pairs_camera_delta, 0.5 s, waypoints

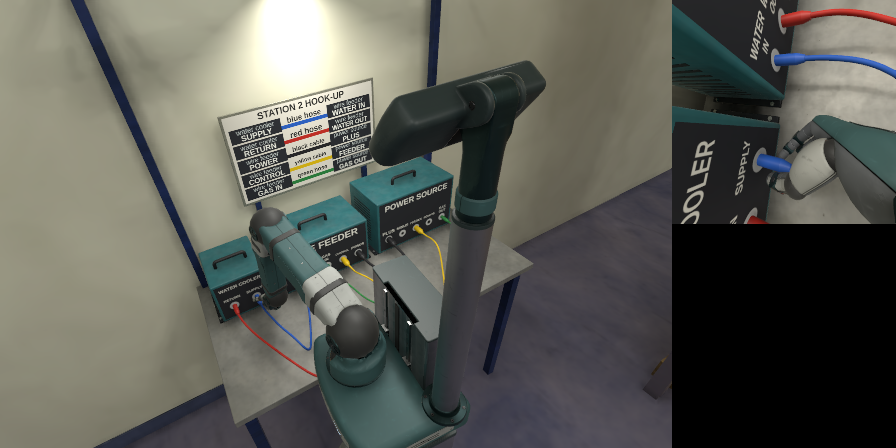R -298 300 1411, -81 14 57, 57 41 71, 13, tips 16 29 124, 16 69 125, 7 45 63. Base. Camera 1977, -10 -80 -59

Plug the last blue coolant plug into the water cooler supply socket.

position x=+1 y=-1 z=-1 rotation rx=+0.0 ry=-0.1 rz=+0.0 grip=+12 thumb thumb_x=-1 thumb_y=-10 thumb_z=+1 index index_x=-1 index_y=+5 index_z=+0 middle middle_x=+0 middle_y=-2 middle_z=+10 | base forward=+0 left=+0 turn_left=+0.0
